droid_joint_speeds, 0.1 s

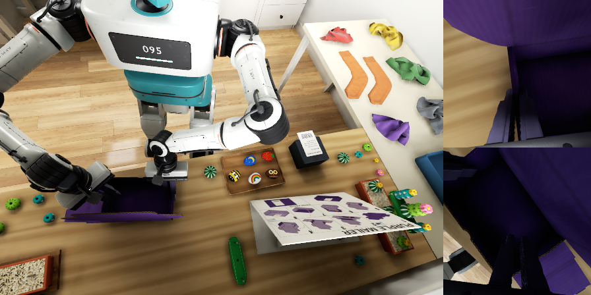R joints 80 36 -83 96 86 -83 8, 483 -122 109, 2 16 -99, 77 -63 -8, 11. L joints 100 13 -124 110 -119 64 -66, 464 53 47, 43 4 -90, 9 -100 0, 8. Torso joints 317. Base. Camera 589 163 819, -41 8 -91, -5 99 11

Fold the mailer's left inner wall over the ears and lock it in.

[0.03, -0.20, -0.06, -0.08, -0.01, -0.03, 1.42, 1.00, -0.04, -0.02, -0.02, -0.03, -0.04, -0.01, 0.02, 0.97, 0.019, 0.000, 0.000, 0.00]
